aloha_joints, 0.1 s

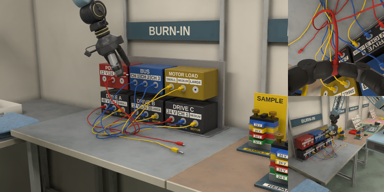R joints -17 43 -18 111 0 8 -45, 766 -17 1108, 33 -18 -93, 62 78 8, 5, tips 0 -17 157, 30 125 156, 0 12 159, -30 126 156. Torso joints 772. Camera -127 -1266 1330, 62 76 -20, 77 -63 -3
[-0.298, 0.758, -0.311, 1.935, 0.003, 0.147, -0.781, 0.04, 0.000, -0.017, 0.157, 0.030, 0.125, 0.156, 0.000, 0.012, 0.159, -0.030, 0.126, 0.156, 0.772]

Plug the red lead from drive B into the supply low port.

[-0.328, 0.755, -0.259, 1.939, -0.045, 0.122, -0.827, 0.00, 0.000, -0.006, 0.150, 0.030, 0.126, 0.155, 0.000, -0.006, 0.148, -0.030, 0.126, 0.156, 0.772]
